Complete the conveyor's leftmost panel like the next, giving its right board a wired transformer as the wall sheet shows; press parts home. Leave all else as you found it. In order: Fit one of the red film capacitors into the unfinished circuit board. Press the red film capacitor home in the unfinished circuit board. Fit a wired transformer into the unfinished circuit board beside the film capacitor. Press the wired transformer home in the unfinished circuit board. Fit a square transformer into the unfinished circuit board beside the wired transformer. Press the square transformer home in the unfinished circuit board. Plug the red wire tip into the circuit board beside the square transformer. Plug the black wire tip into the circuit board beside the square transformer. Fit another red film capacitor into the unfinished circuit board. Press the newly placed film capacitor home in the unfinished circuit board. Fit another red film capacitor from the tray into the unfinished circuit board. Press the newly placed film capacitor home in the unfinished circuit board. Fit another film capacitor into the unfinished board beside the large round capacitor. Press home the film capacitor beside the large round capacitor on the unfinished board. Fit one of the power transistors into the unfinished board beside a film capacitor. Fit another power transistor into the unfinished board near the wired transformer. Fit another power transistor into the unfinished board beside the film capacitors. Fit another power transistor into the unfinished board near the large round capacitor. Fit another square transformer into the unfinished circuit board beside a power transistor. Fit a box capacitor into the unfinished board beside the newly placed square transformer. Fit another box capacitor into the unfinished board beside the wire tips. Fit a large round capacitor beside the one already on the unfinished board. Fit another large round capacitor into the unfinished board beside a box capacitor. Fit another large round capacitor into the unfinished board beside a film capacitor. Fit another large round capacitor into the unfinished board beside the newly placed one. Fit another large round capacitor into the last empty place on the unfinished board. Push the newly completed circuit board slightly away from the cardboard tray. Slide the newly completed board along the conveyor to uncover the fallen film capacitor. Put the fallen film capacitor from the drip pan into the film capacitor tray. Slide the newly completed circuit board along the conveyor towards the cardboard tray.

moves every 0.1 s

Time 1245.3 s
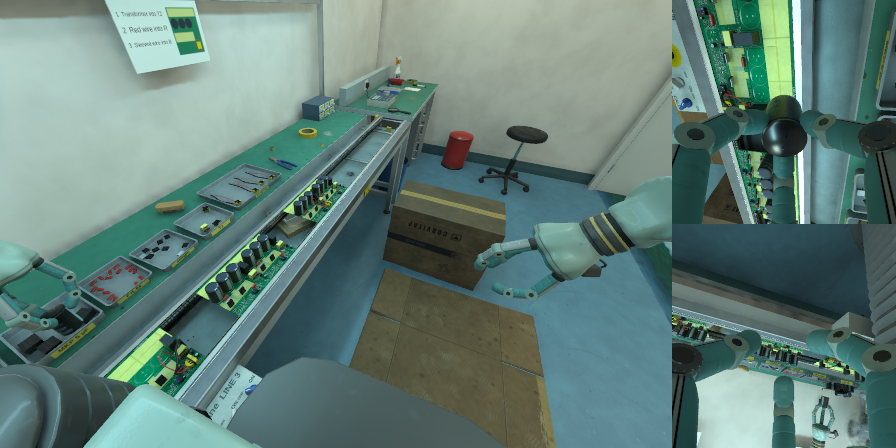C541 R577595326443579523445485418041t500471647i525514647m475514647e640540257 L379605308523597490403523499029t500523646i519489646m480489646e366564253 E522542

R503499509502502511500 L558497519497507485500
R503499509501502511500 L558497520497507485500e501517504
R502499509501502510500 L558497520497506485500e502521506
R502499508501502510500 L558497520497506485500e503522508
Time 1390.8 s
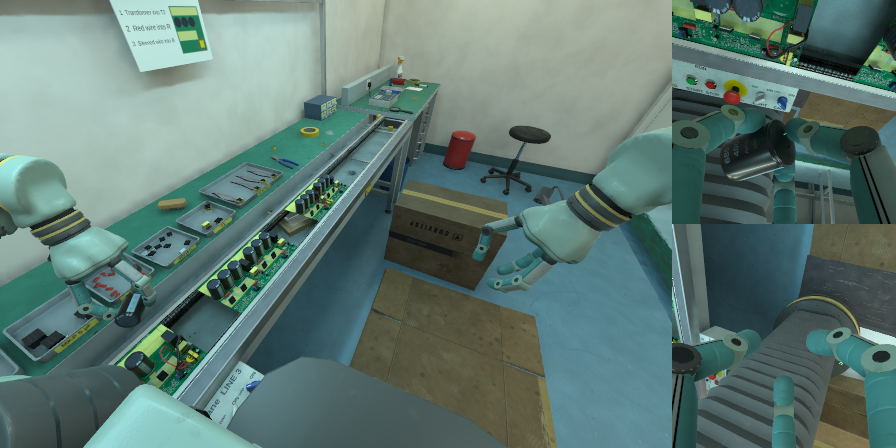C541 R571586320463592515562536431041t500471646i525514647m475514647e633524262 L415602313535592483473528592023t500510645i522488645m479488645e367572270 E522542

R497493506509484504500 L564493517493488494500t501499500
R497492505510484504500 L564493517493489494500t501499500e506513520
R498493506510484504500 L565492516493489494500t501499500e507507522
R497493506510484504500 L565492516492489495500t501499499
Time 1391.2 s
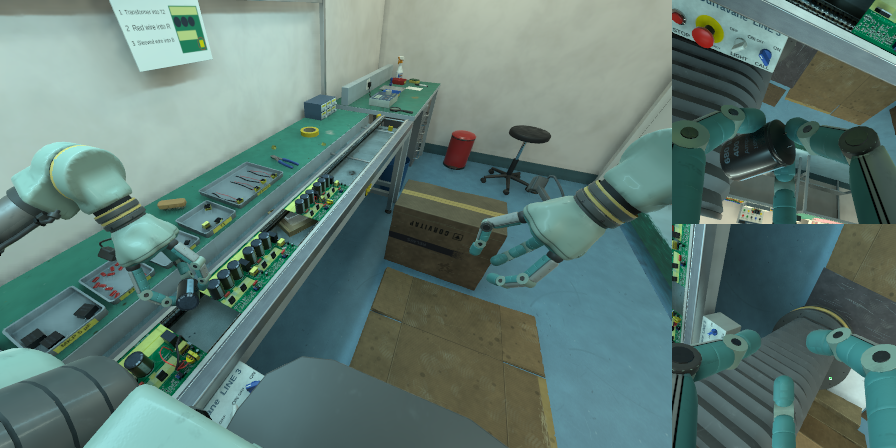C541 R569583322455588518573547450041t500471646i525514647m475514647e635527260 L438599318543588481461537584023t500510645i522488645m479488645e370571286 E522542

R497493506510484503500 L565491515492489495500t501499499
R497493506511485503500 L563491515491489495500t501499499e505472521
R498493506511485503500 L563491515491489495500t501499500e507470521
R498492506512485503500 L563492515491489495500t501499500e510473523
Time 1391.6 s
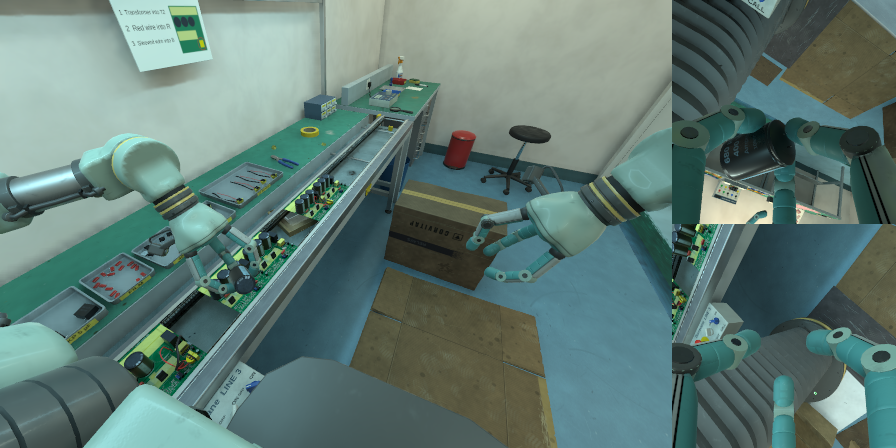C541 R567580323449583521579556473041t500471646i525514647m475514647e637531259 L460596323549584478452548573023t500510645i522488645m479488645e375555302 E522542

R498492506512485503500 L564491515491489495500t501499500e515479525
R497493506512485503500 L564491515491489495500t501499499
R497493506512486502500 L563491516491489495500t501499499
R497493506512486502500 L562491517491489495500t501499499
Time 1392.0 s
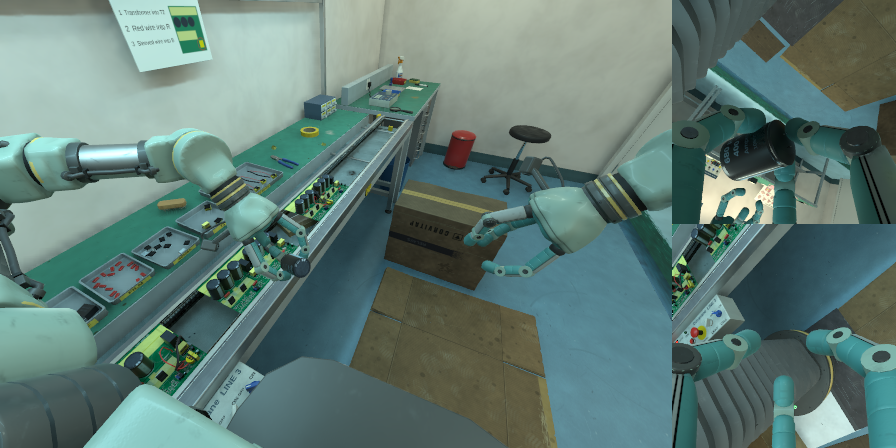C541 R565577324442578524580560497041t500471646i525514647m475514647e638534258 L483593327556579476445558560023t500510645i522488645m479488645e388543319 E522542

R497492505513486502500 L561491517490490495500t501499500
R497493505513486502500 L562491517490490496500t501499500e528484522
R497493506514487502500 L562491517490490496500t501499500e529484520
R497493506514487502500 L562491517490490496500t501499499e530485518
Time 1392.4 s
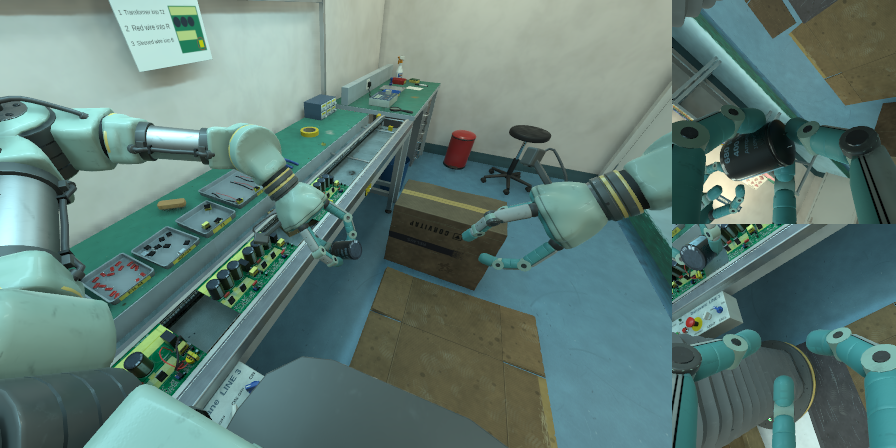C541 R562574325436572526577560521041t500471646i525514647m475514647e639537258 L506589332563573474441567545023t500510645i522488645m479488645e404537333 E522542

R497493506514487502500 L561492518489490496500t501499499
R496494506514488502500 L561493518490490497500t501499499
R492500508512490502500 L561498515491491497500t501499500
R488506510509493501500e504497490 L558504511493493497500t501499500
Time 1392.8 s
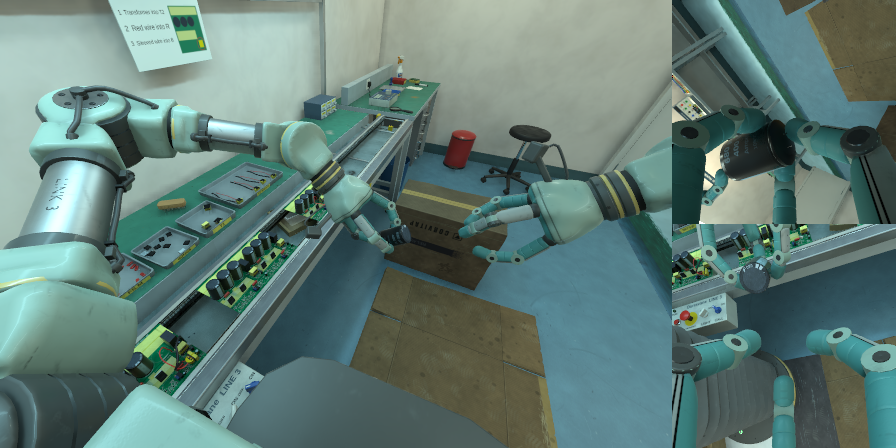C541 R559573327431566528571557542041t500471646i525514647m475514647e639541258 L529587336569567472439574529023t500510645i522488645m479488645e422537343 E522542

R486510510505496501500e501494495 L546513504495495498500t501499500
R488510509 L532517501t501499500
R493508506500499500500 L516514500t501499499
Lt501499499
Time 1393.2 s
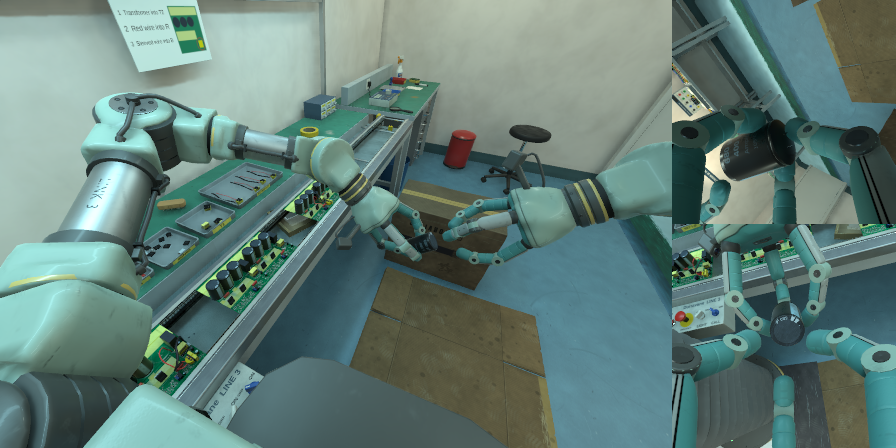C541 R555576328429565528569555546041t500471646i525514647m475514647e638542261 L539591335571565472440576525023t500510645i522488645m479488645e434540347 E522542

L501502504t501499499
Lt501499500
Lt501499500
Lt501499500
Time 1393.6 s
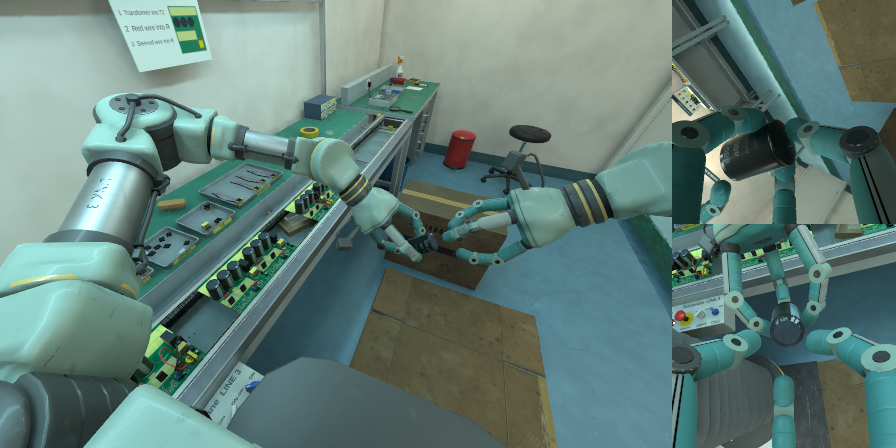C541 R555576328430565528569555546041t500471646i525514647m475514647e638543261 L539591335571565473440576525023t500510645i522488645m479488645e434540348 E522542

Lt501499499 B500499506
L501501504t501499499 B500496516
Lt501499499i485504494 B499494529
Lt501499500 B499491540
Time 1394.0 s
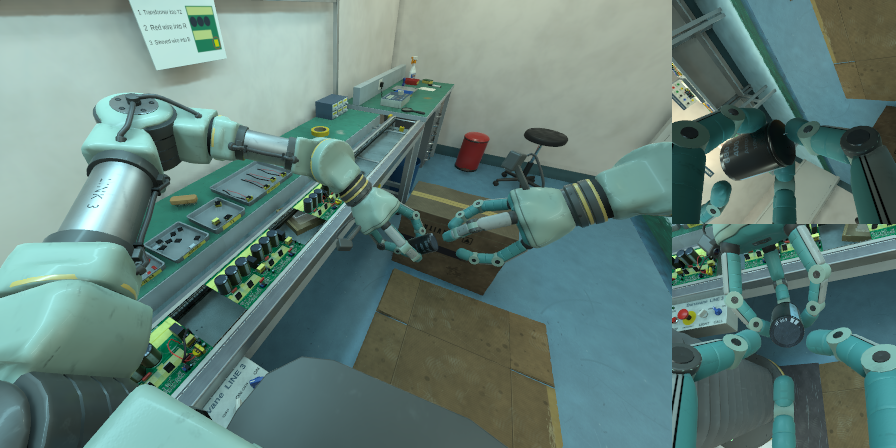C541 R555576328430565528569555546041t500471646i525514647m475514647e638543259 L539591335571565473440576525023t500510645i522488645m479488645e435540349 E522542

Lt501499500 B499489550
Lt501499500i484503494 B500487559
Lt501499500 B500486567
Lt501499499 B499484574
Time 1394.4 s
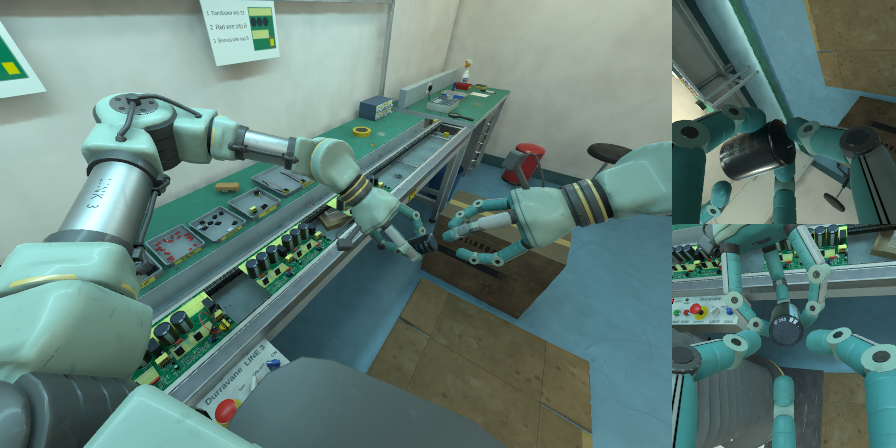C541 R555576329430565528569555546041t500471646i525514647m475514647e638542258 L539591335571565473440576525023t500510645i522488645m479489645e436540350 E522542

Lt501499499 B499483578
Lt501499499 B500482580
Lt501499500 B501482580
L506497495t501499500 B501483579
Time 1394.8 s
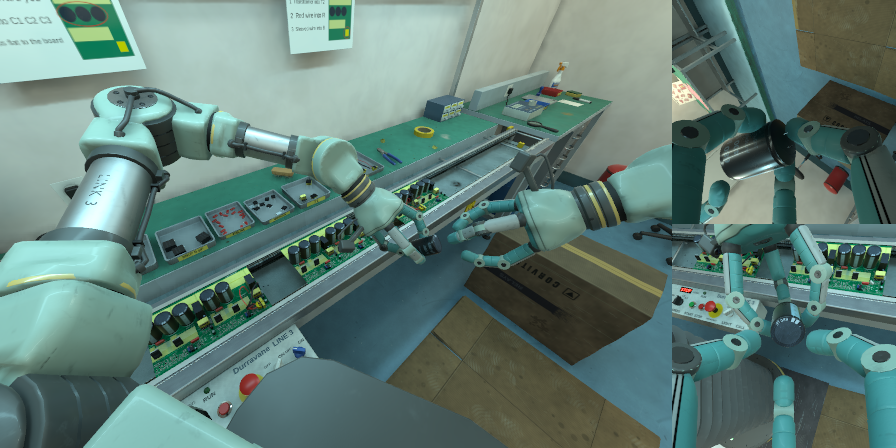C542 R557576323430566527570556545041t500471646i525514647m475514647e643541246 L542591330571565472440576524023t500510645i522488645m479489645e441536340 E522542

R508497488 L507495488t501499500 B500484576
L505496487501501500500t501499499 B498484572
L504498490t501499499 B498486565
L502501497t501499499 B498488557
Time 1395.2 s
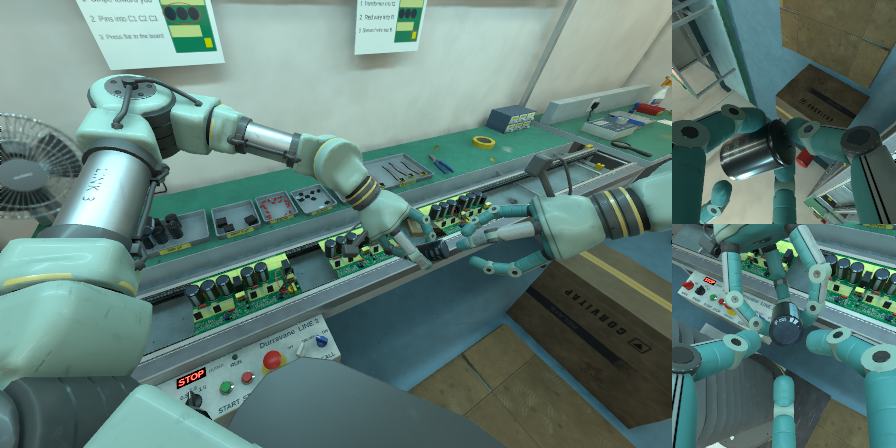C542 R558574320430565529570555546041t500471646i525514647m475514647e644541245 L543590327571565472440576526023t500510645i522488645m479489645e441533342 E522542

Lt501499500 B499490547
R500504510 L500505510t501499500 B499492537
Lt501499500 B500495525
R502502503 Lt501499500 B501498513
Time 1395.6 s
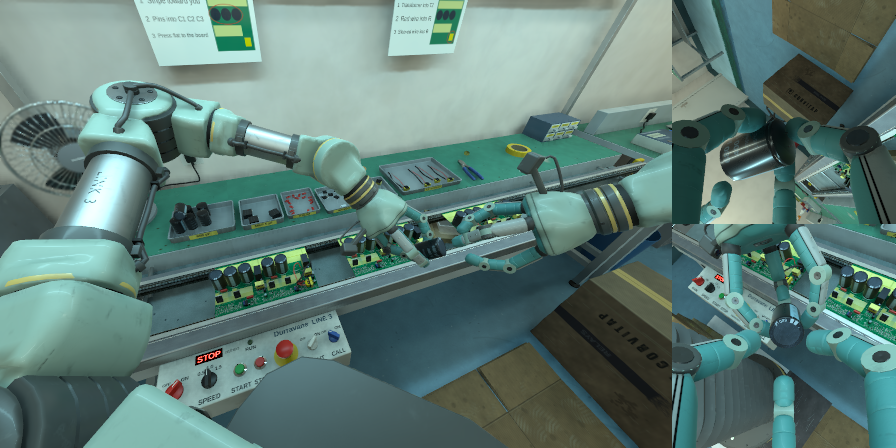C542 R557575322430565528569556546041t500471646i525514647m475514647e643541248 L542591328571565472440576525023t500510645i522488645m479489645e439535340 E522542

Lt501499499 B501499507
Lt501499499 B501499512
Lt501499499 B501498524
Lt501499500 B503497537
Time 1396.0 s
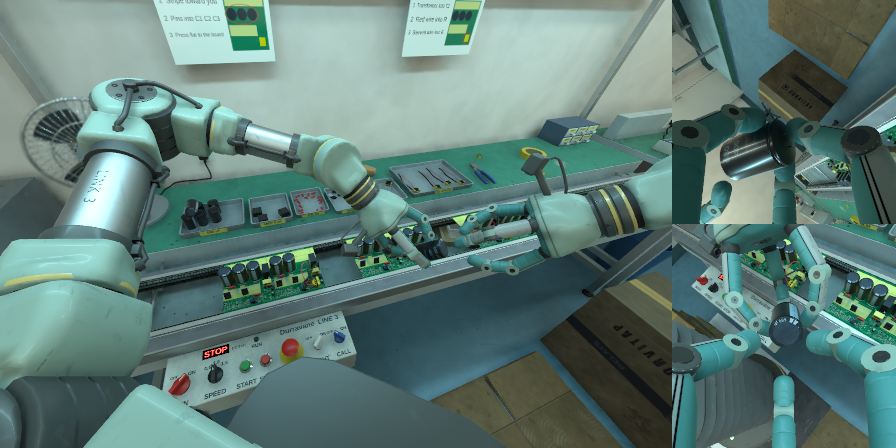C542 R558575321430565528570555546041t500471646i525514647m475514647e644541246 L542590328571565472440576525023t500510645i522488645m479489645e440534341 E522542

Lt501499500 B504496549
Lt501499500 B505495560
Lt501499500 B507493569
Lt501499499 B507492574
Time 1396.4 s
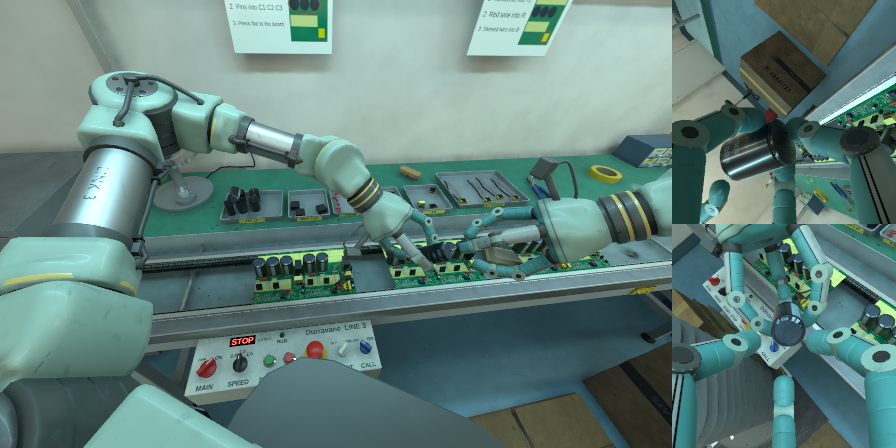C543 R560575316430566527570555545041t500471646i525514647m475514647e650541231 L545591322571564471441577524023t500510645i522488645m479489645e447532332 E522542

Lt501499499 B506493577
Lt501499499 B505494579
Lt501499500 B505494579
Lt501499500 B506495577
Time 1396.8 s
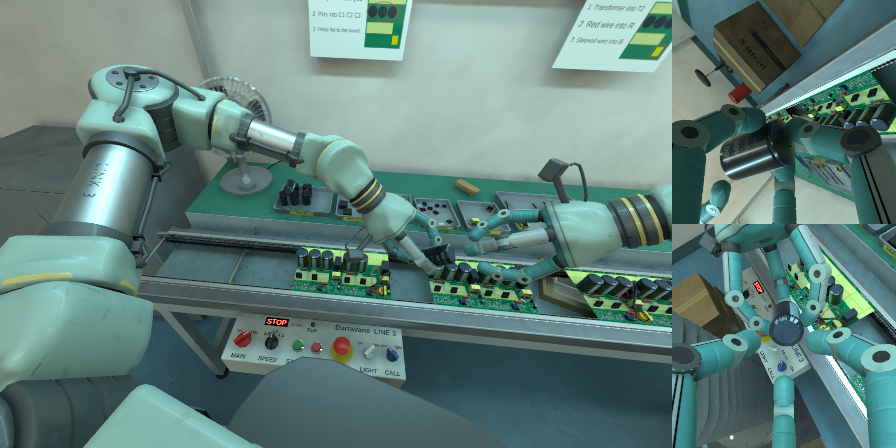C543 R560575316430565528570555546041t500471646i525514647m475514647e649542233 L545590323571565472440576526023t500510645i522488645m479489645e447530336 E522542

Lt501499500 B506495573
Lt501499500 B506496567
Lt501499499 B505496559
L504500494t501499499 B504496549
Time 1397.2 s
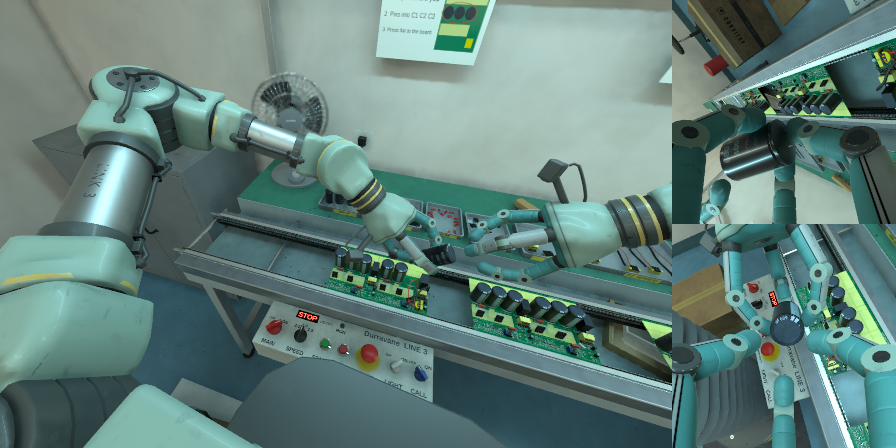C543 R561575315430565528570555546041t500471646i525514647m475514647e649542233 L545590322571565472440576525023t500510645i522488645m479489645e446530334 E522542

Lt501499499 B503496538
Lt501499500 B502497526
L503501499500500501500t501499500 B501499514
Lt501499500
